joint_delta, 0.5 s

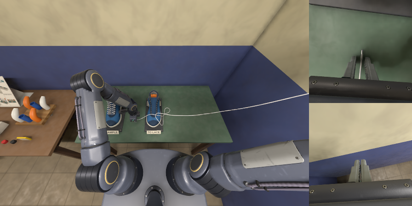R joints 31 2 5 50 -55 94 -129, 276 -635 633, -9 -64 -77, -99 14 0, 3. L joints 0 58 0 104 -50 26 -42, 443 159 14, 0 0 -100, 100 2 0, 20. Torso joints 579. Base. Head 0 54. Camera 46 -1 803, 59 0 -81, 0 -100 0

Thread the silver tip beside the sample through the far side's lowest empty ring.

R500500500500500500500497 L496505498493506501511500
